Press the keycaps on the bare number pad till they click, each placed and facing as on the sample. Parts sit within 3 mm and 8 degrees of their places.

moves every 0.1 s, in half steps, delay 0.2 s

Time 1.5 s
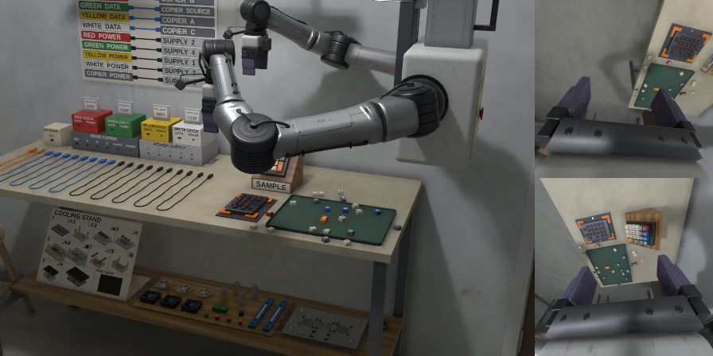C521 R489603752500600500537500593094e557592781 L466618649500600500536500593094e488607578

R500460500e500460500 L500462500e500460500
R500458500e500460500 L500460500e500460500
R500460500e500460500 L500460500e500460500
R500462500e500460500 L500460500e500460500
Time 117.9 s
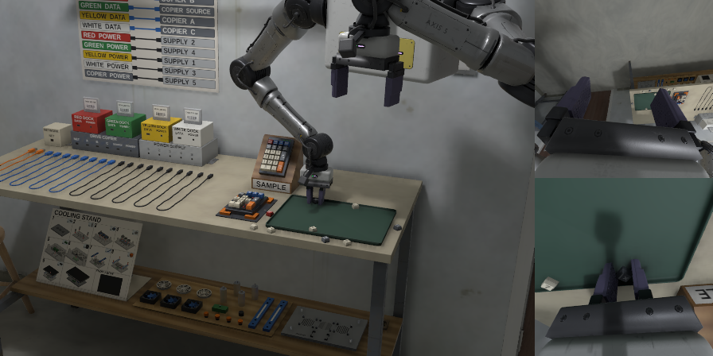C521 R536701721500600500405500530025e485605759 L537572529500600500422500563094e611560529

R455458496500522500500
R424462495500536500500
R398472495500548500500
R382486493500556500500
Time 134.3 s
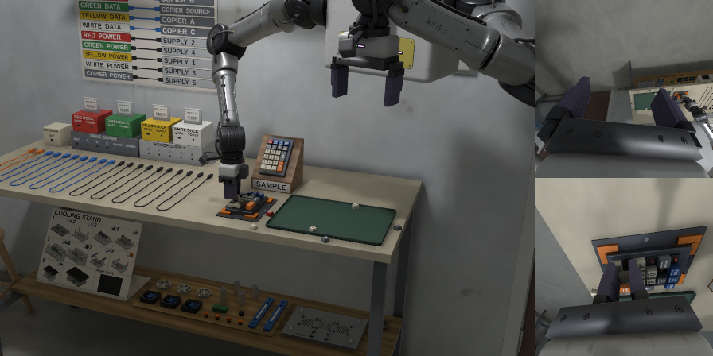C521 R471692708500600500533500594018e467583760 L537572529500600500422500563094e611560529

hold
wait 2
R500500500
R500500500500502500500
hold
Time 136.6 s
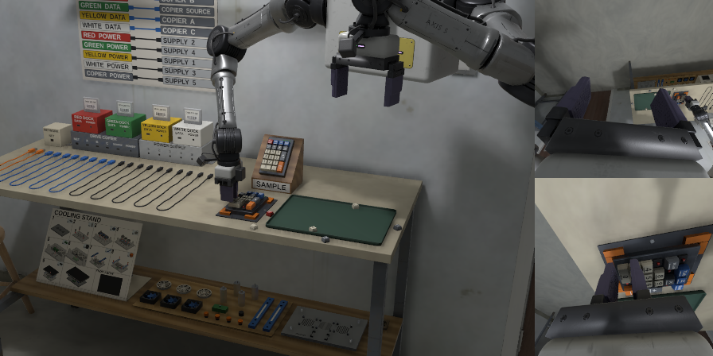C521 R469693705500600500537500593022e467585760 L537572529500600500422500563094e611560529

hold
hold
R500494500500500502511
R504482499500496502500
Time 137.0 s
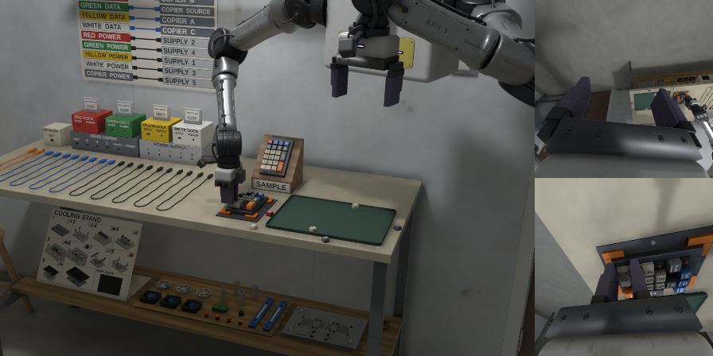C521 R470694705501600500537500593022e468587759 L537572529500600500422500563094e611560529

R519478489500484500500
R539482478500466500500
R573488459500442500500
R599492447500424500500
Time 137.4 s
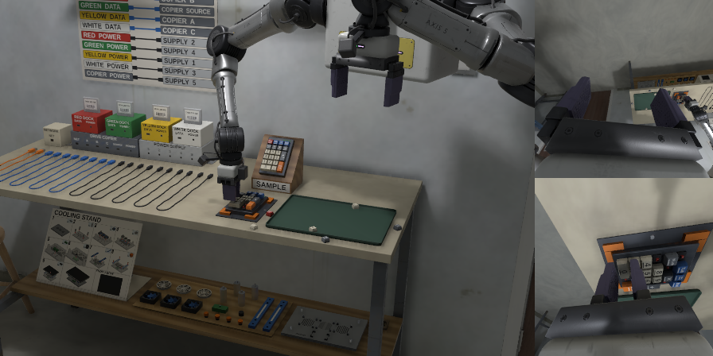C521 R472691704500600500529500596025e467585760 L537572529500600500422500563094e611560529

R612496439500412500500
R618500434500406500500
R620500432500406500500e530582455
R620500434500406498500
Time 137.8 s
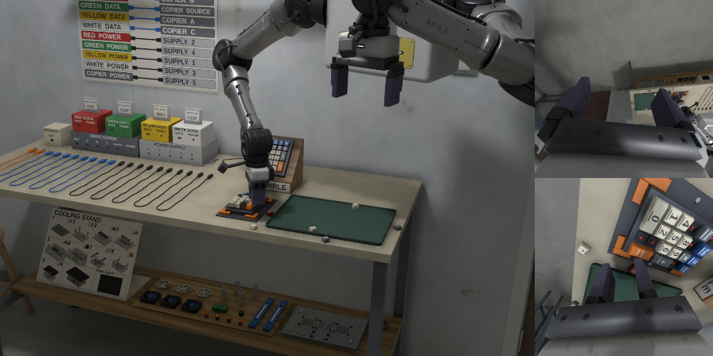C521 R493690693500600500472500596033e471594757 L537572529500600500422500563094e611560529

R612506437500410498500
R605512442500416500500
R584520453500432500500
R560524467500450500500
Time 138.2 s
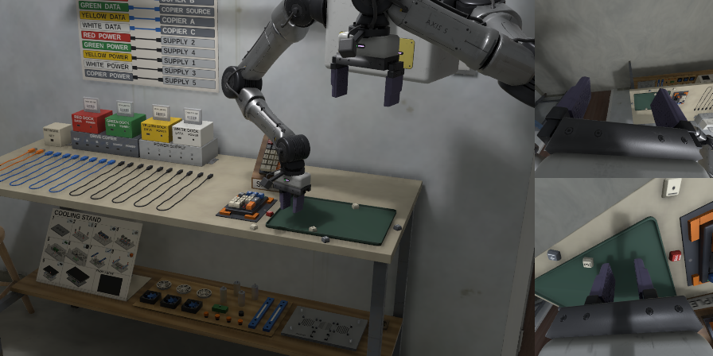C521 R518690679500600500417500556033e478612746 L537572529500600500422500563094e611560529

R536524481500470500500
R521518489500484500500
R510510497
R502504500500498498500
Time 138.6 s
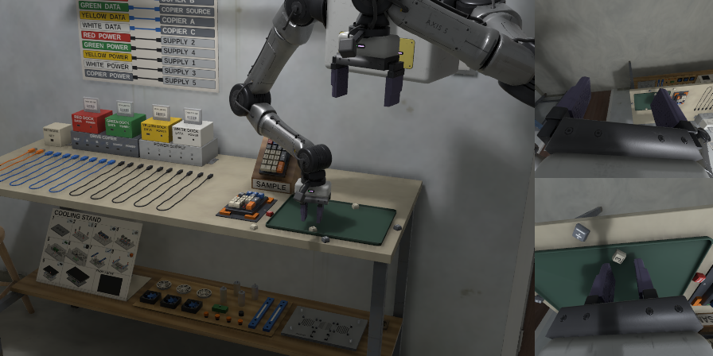C521 R530695672499600500404499526033e485623736 L537572529500600500422500563094e611560529

hold
hold
hold
R500512502
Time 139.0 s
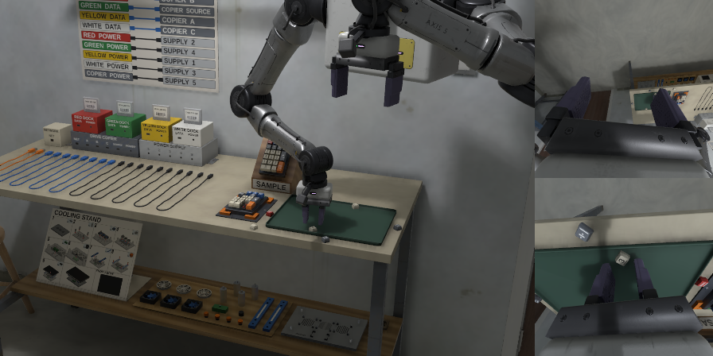C521 R530696672500600500403500524033e485623735 L537572529500600500422500563094e611560529

R503524506500498500500
R503526504
R502522502
R500514500
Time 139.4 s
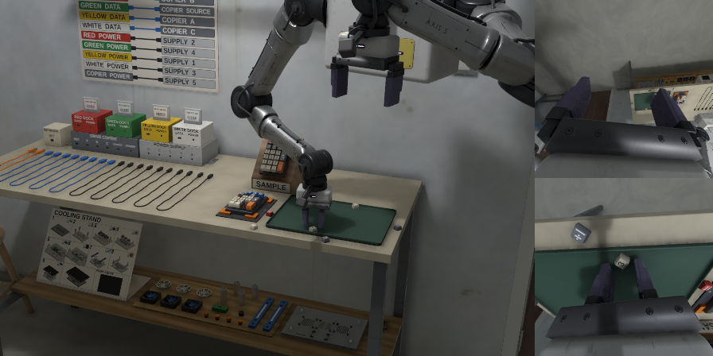C521 R531699673500600500403500524033e486624735 L537572529500600500422500563094e611560529

R500504500500500500497
hold
hold
hold
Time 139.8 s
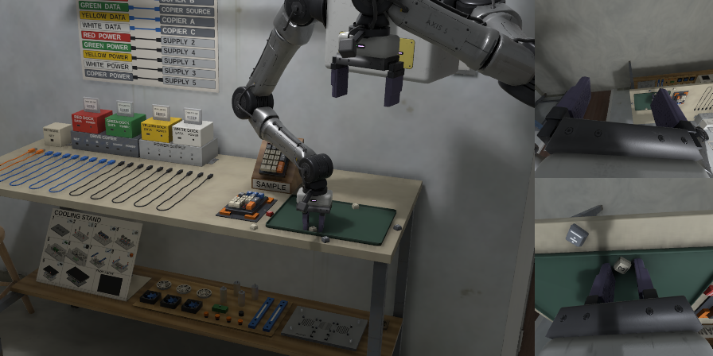C521 R531702673500600500403500523033e487624734 L537572529500600500422500563094e611560528

R500500500500500500497
hold
R500500500500500500497
hold
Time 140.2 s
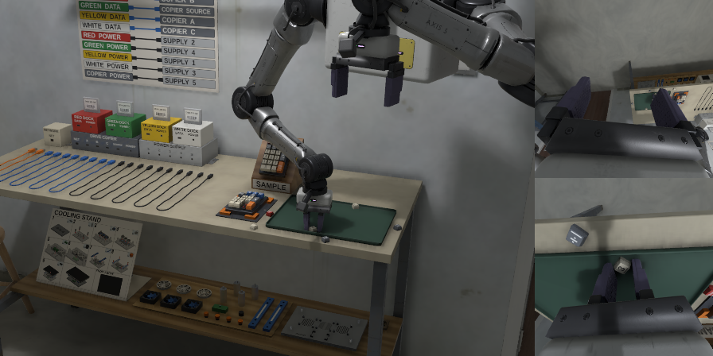C521 R531702673500600500403500523027e487624734 L537572529500600500422500563094e611560529

R500498500500500500497
R500488500
R498474502500498500500e486492500
R489462508500486500500
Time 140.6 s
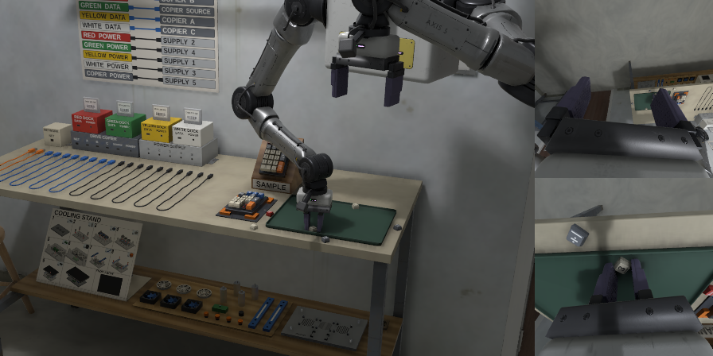C521 R531701673500600500403500523025e487624734 L537572529500600500422500563094e611560529

R474458514500470500500
R455464527500448500500
R442472535500430500500
R433484540500418500500
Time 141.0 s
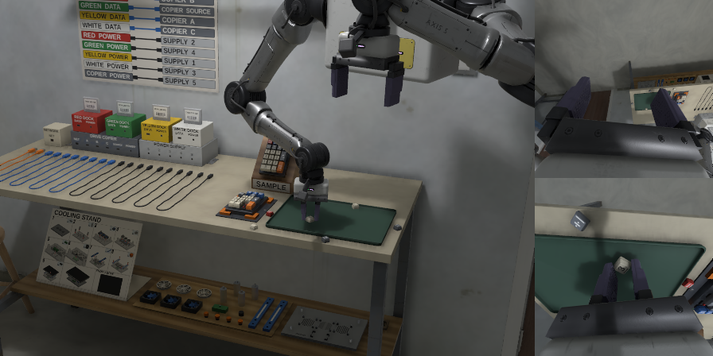C521 R527693675500600500400500508025e481621735 L537572529500600500422500563094e611560529

R431496542500414500500
R429500543500412500500
R429500543500412500500
R429500543502412500500
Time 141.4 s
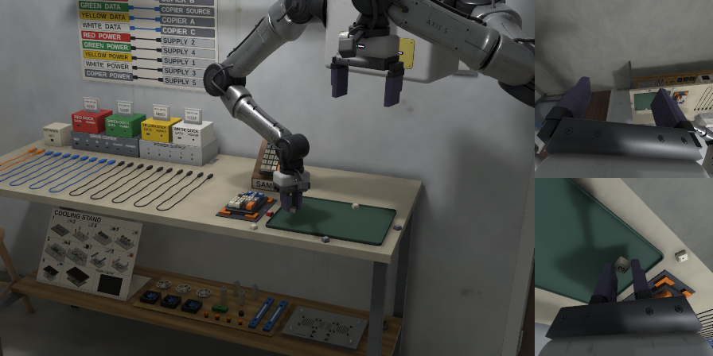C521 R513690684500600499414500449025e466608737 L537572529500600500422500563094e611560529

R430500545502412500500
R429500543500412500500
R429500543500414500500
R433502540500416500500
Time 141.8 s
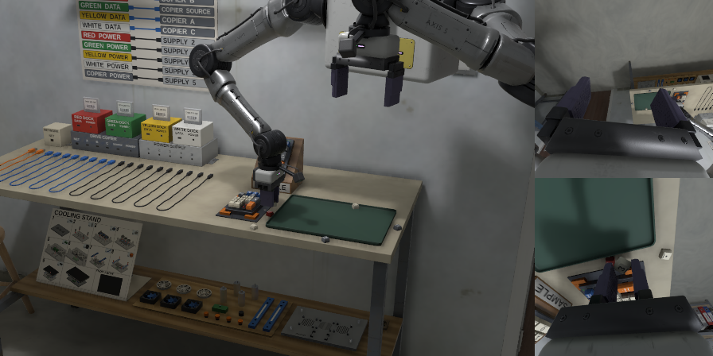C521 R498690693500600500463501407025e455594739 L537572529500600500422500563094e611560529

R439504537500424500500
R450506531500438500500e484466500
R465508523500454500500
R477508511500472500500
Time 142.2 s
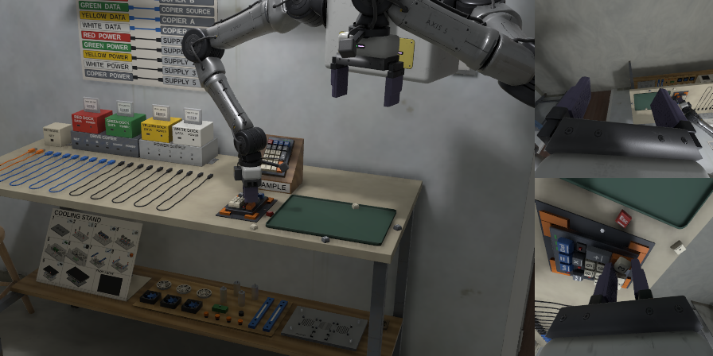C521 R484691701500600500521500402025e450583741 L537572529500600500422500563094e611560529

R489508508500484500500
hold
hold
hold
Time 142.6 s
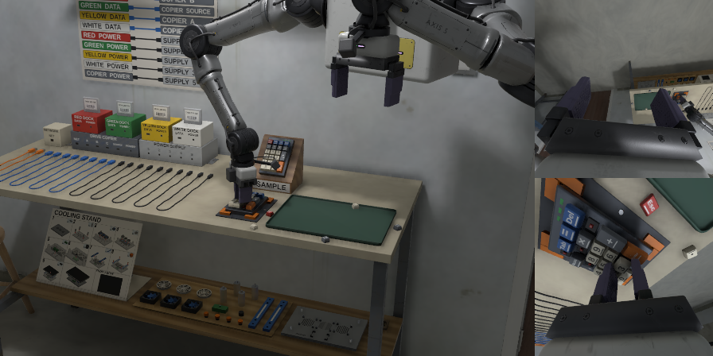C521 R480693704500600500540500408025e448580740 L537572529500600500422500563094e611560529

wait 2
R500504500
R500508500
R500508500500498500500
R500506500500498500505
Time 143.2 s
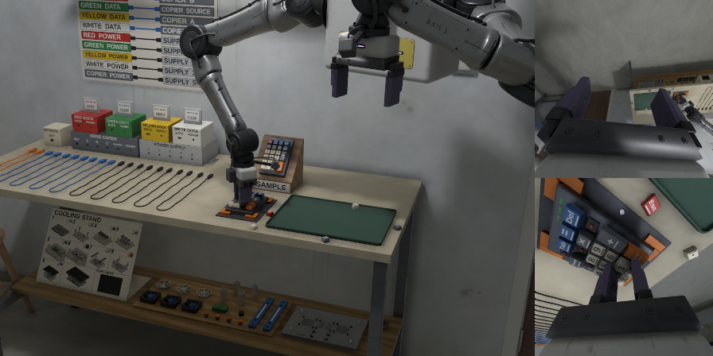C521 R480693704500600500539500408025e448580740 L537572529500600500422500563094e611560529

hold
hold
R500500500
R502498498
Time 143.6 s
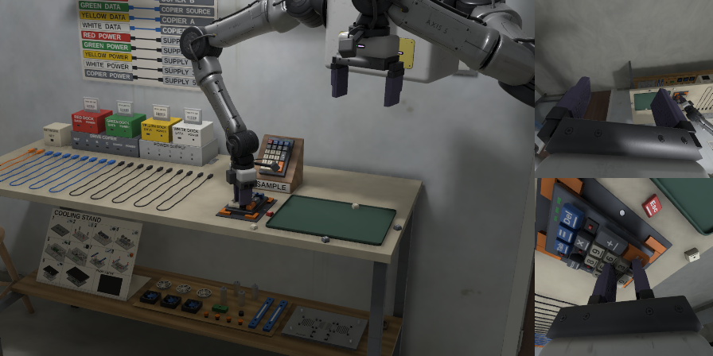C521 R480694704500600500540500408030e449581740 L537572529500600500422500563094e611560529

R510490482
R516484469
R512494474
R505508491
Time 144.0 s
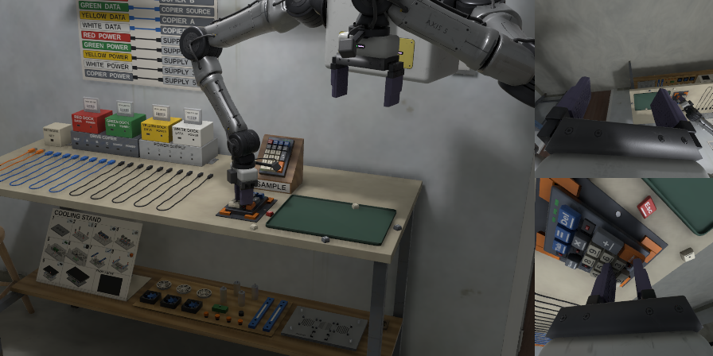C521 R481693702500600500540500408030e448582739 L537572529500600500422500563094e611560528

R500516500
R500516500
R500510500
hold
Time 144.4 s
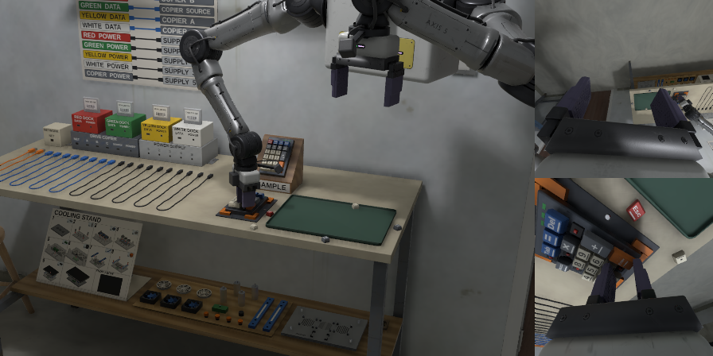C521 R482694699500600500540500408030e448584738 L537572529500600500422500563094e611560529

R500508500
hold
R500506500498500500497
R500494500
R504482499500502500500
R521478495500508500500
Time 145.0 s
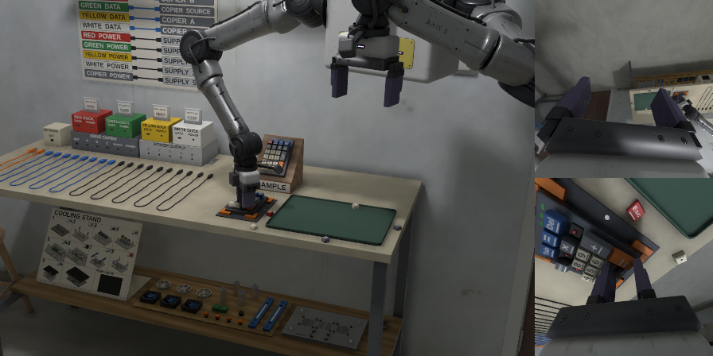C521 R482694699500600500540500408030e449584738 L537572529500600500422500563094e611560529

R547482489500516500500
R582490480500530500500
R609492472500540500500
R627496469500546500500
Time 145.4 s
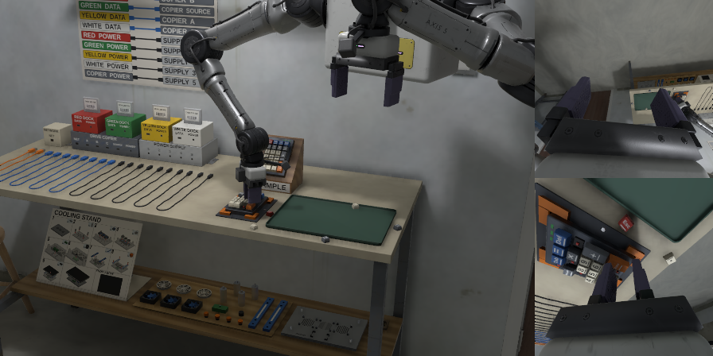C521 R489690698500600500532500405027e449584738 L537572529500600500422500563094e611560529

R633500469500548500500
R635500468500550500500e565598474
R635500468500550500500
R635500468500550500500
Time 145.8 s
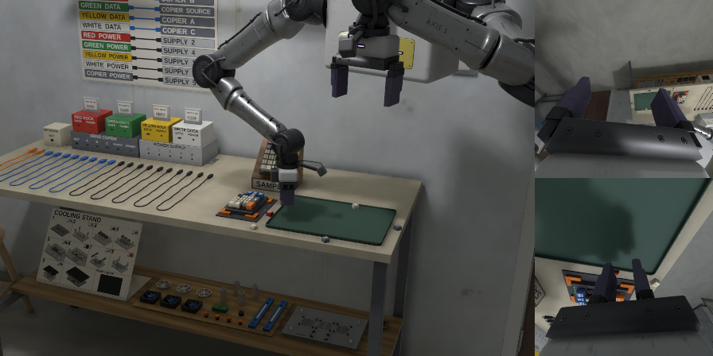C521 R516690691500600500498500400027e458601735 L537572529500600500422500563094e611560529

R635500470500550500500
R635500468500550500500
R635500468500548500500
R635500468500548500500e629558483
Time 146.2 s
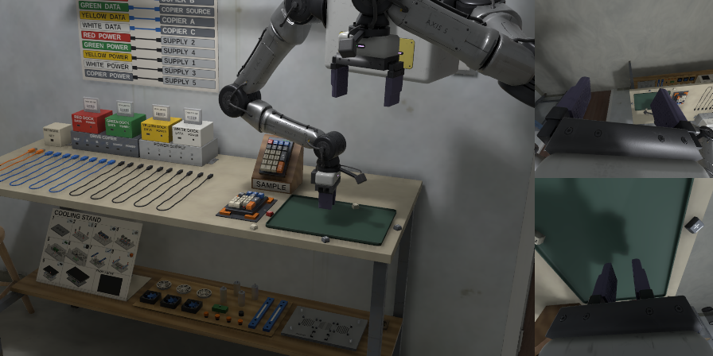C521 R545690685500600500461500408027e477621731 L537572529500600500422500563094e611560529

R633500469498550500500e633546483
R627506469498548500500
R617514473500542500500
R594522478500534500500
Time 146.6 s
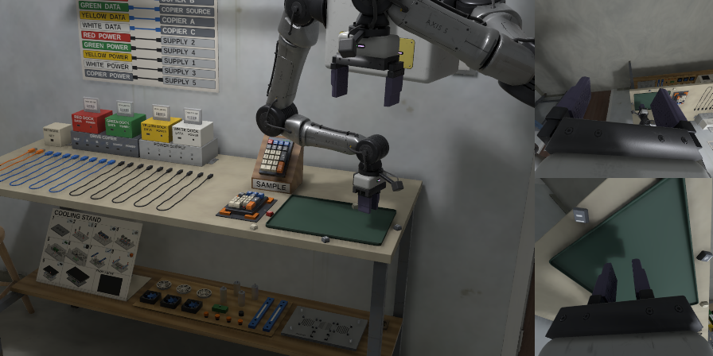C521 R574690678500600500430500428027e505634727 L537572529500600500422500563094e611560529

R568526484500526498500
R539526492500516498500
R521522495500508500500
R508514499
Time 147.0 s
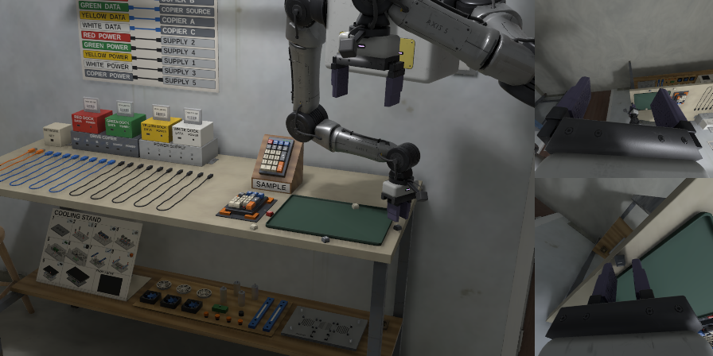C521 R592695673500600500415500447027e528637724 L537572529500600500422500563094e611560528

R502504500
hold
hold
hold
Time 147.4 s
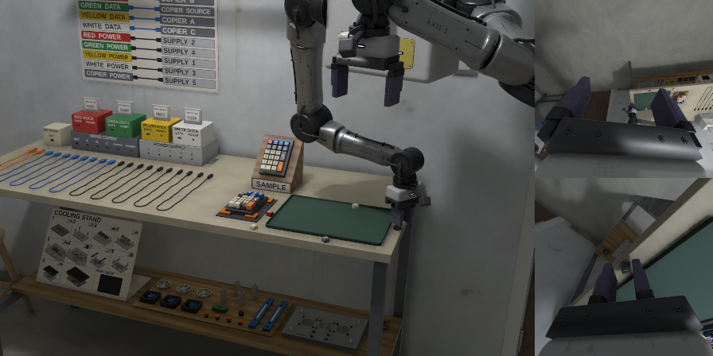C521 R594697673500600500414500449027e531637723 L537572529500600500422500563094e611560529

R498512498500500500496
R498524498
R498526500
R500522500
R500514500
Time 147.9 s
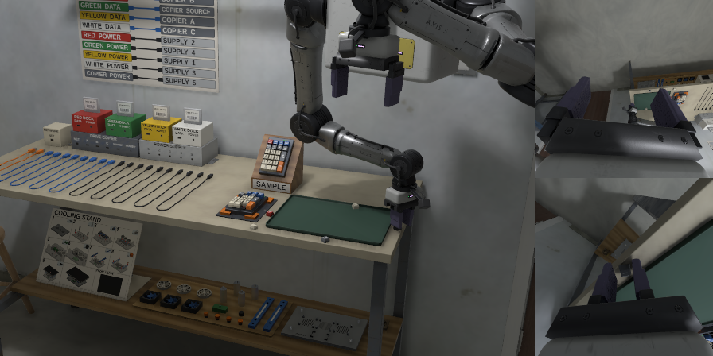C521 R594700673500600500414500449024e531637723 L537572529500600500422500563094e611560529

R500504500500498500491
R500500500
R500498500
R500486500
